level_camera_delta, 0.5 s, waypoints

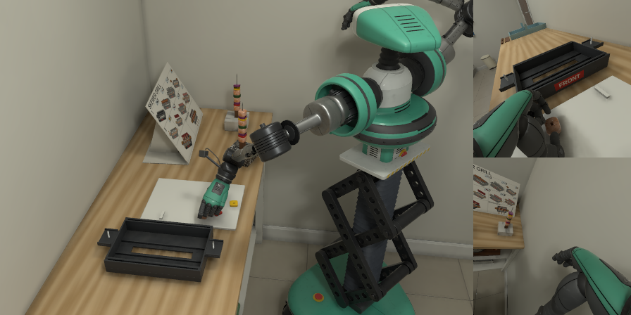R 462 706 1928, 0 100 0, -66 0 75, 96, tips 15 -12 123, 21 106 124, 4 106 125, -13 107 122, -28 104 102. L -126 1150 1362, -36 93 10, 27 0 96, 22, tips 16 -21 106, 17 -72 107, 6 -44 74, -10 -40 66, -21 -39 59. Base. Camera 1182, 0 56 83, 100 1 0

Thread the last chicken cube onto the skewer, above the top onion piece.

R500500500 L499513500500499500491t501495501i501507500m500500501r500500501l500500500 B500500500
